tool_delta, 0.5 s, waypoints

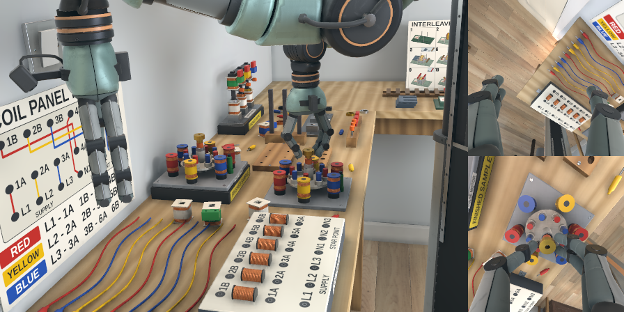R 145 382 1129, 2 100 0, 96 -2 28, 26, tips 0 -22 146, 12 21 146, -12 22 147. L -163 207 581, 0 100 0, -34 0 94, 126, tips 0 75 145, 12 -74 147, -12 -74 147. Base. Camera 1288, -2 32 95, 100 5 0

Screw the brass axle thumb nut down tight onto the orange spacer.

R500500500500500509488t500506500i500495500m500494500 L500500500 B500500500
